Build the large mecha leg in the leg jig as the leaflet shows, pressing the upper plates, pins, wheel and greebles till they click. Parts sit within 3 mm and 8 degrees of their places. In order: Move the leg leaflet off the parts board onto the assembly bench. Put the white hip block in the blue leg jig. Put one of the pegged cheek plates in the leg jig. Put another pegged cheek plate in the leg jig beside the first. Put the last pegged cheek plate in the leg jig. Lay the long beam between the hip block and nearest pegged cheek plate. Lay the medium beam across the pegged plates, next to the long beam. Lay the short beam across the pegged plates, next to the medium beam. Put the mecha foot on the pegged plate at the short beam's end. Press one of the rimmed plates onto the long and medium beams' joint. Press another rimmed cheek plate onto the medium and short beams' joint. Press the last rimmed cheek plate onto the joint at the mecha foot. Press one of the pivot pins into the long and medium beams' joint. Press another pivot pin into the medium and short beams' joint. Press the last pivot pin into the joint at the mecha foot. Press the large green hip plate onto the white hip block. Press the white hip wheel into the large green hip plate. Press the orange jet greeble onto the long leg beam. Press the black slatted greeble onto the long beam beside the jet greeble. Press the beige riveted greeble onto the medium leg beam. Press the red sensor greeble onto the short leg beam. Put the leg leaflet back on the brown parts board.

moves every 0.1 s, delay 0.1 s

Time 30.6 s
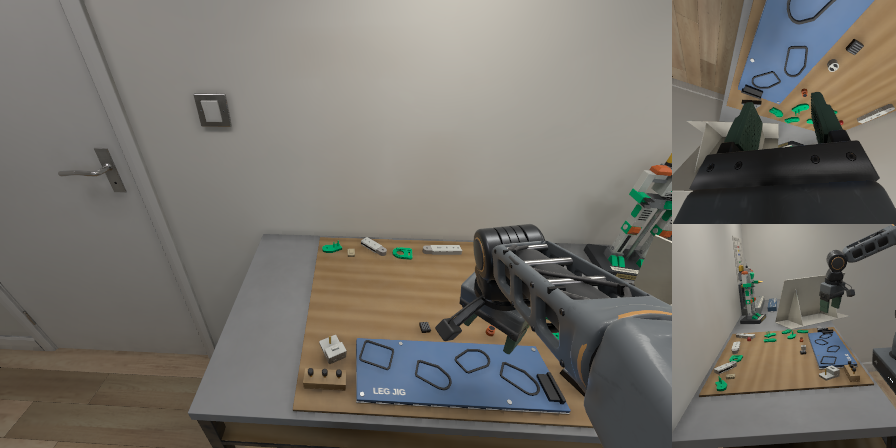C535 R566618331519598509434507574062e546546246

R444518512493469504500
R444518513493469504500
R445518513494469504500
R444518512495469504500
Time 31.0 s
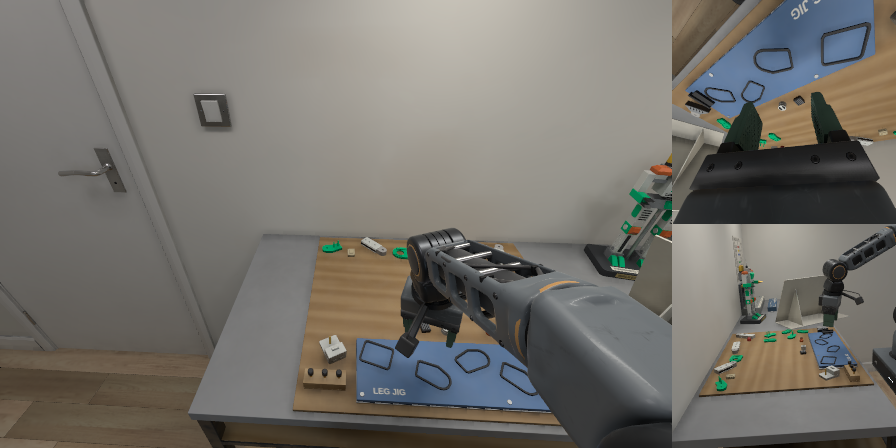C535 R545625335513599506410510542062e547546255

R444518512495469504500
R445518512496469505500
R446519512496470505500
R454519510497474504500
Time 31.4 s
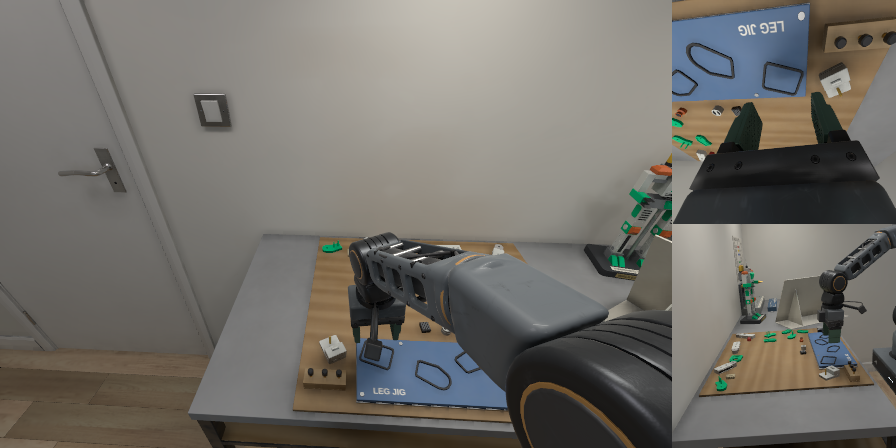C535 R518633340505600502401505489062e542547268

R463521508498479504500
R476522505499487503500
R488521503500494502500
R496514502
